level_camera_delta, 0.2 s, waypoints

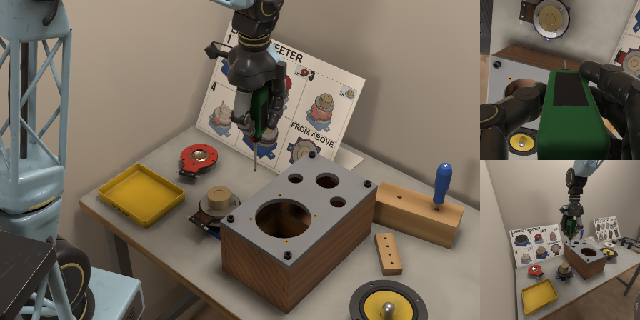R 15 817 1091, 0 100 1, 49 0 87, 36, tips 0 -23 177, 30 30 181, 0 36 179, -30 17 178. Camera 1125, -1 65 76, 100 2 0

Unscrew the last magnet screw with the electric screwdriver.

R549479502500500500486t500520493i500485496m500479495r500500500
